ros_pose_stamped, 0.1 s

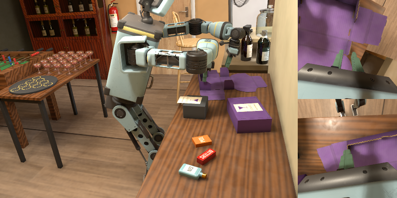R 403 -102 74, -11 0 -99, 1 100 0, 0. L 566 112 84, -29 -2 -96, 1 100 -2, 26. Base. Camera 289 -1592 675, -14 89 -43, 99 11 -10
right_pose: {position: {x: 0.4026, y: -0.1017, z: 0.0737}, orientation: {x: -0.004, y: -0.998, z: -0.001, w: 0.056}}
right_gripper: {position: 0.0000}
left_pose: {position: {x: 0.5658, y: 0.1123, z: 0.0843}, orientation: {x: -0.008, y: -0.989, z: 0.011, w: 0.145}}
left_gripper: {position: 0.0261}
base: {forward: 0.0000, left: 0.0000, turn_left: 0.000}

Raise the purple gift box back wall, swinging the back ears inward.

right_pose: {position: {x: 0.4041, y: -0.1026, z: 0.0687}, orientation: {x: -0.005, y: -0.998, z: 0.000, w: 0.056}}
left_pose: {position: {x: 0.5669, y: 0.1121, z: 0.0489}, orientation: {x: -0.007, y: -0.981, z: 0.005, w: 0.192}}
base: {forward: -0.0002, left: -0.0001, turn_left: 0.000}
